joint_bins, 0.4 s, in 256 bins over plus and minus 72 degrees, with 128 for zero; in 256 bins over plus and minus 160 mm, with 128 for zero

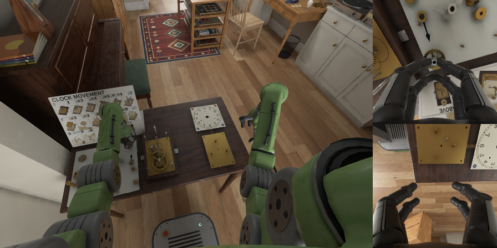R joints 30 -14 63 65 64 -152 34, 432 -398 208, 0 0 -100, 100 0 0, 69, tips 18 -43 147, 18 42 147, -18 42 147, -18 -42 146. L joints 1 19 33 34 33 -104 -77, 594 205 71, 0 0 -100, 33 94 0, 6, tips 19 10 146, 18 -13 146, -18 -5 146, -18 6 145. Torso joints 807. Base. Camera 104 -16 862, 55 -12 -82, -21 -98 0

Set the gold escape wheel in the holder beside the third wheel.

128 128 128 128 128 128 128 141 128 128 128 128 128 128 128 128 128 128 128 128 125 120 143 133 136 112 132 0 128 128 128 128 128 128 128 128 128 128 128 128 128 128 128 128
